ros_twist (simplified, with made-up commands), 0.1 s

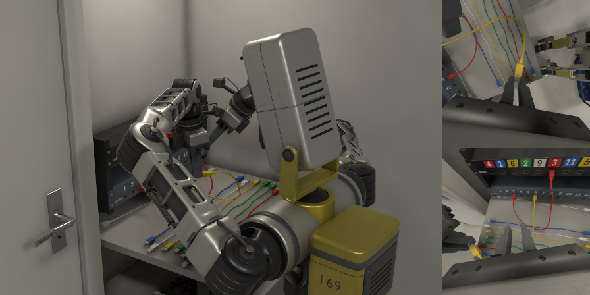R 471 -212 239, 58 28 -77, 44 -90 0, 20. L 413 -94 206, -6 -10 -99, -88 47 0, 10. Base. Camera -525 983 832, 58 -73 -37, -78 -63 0

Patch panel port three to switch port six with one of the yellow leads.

right_twist: {linear: {x: -0.157, y: 0.081, z: 0.030}, angular: {x: -0.01, y: 0.02, z: 0.98}}
right_gripper: {position: 0.020}
left_twist: {linear: {x: 0.000, y: 0.000, z: 0.000}, angular: {x: 0.00, y: 0.00, z: 0.00}}
left_gripper: {position: 0.000}
cmd_vel: {linear: {x: 0.000, y: 0.000}, angular: {z: 0.00}}
